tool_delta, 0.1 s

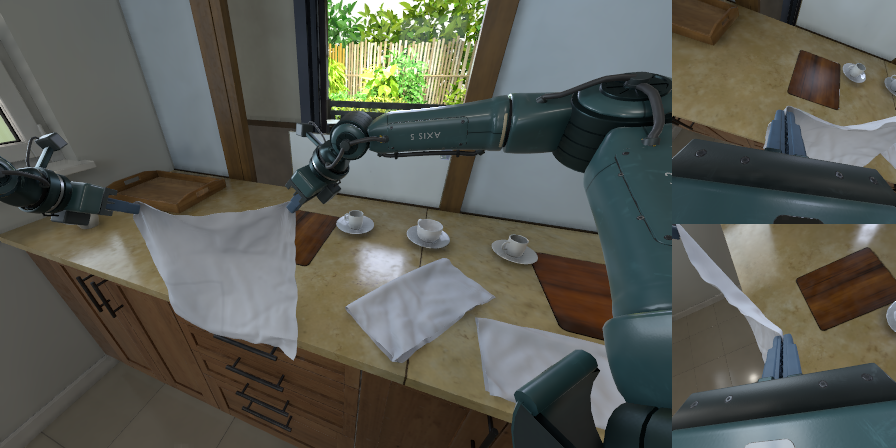R -88 248 488, -56 76 33, 52 0 86, 2. L -425 245 471, 19 61 77, 97 -1 -23, 2. Head -25 31. Camera 531, 0 52 86, 100 0 0

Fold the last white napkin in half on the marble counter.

R510532507498502502498 L508505509504502497498
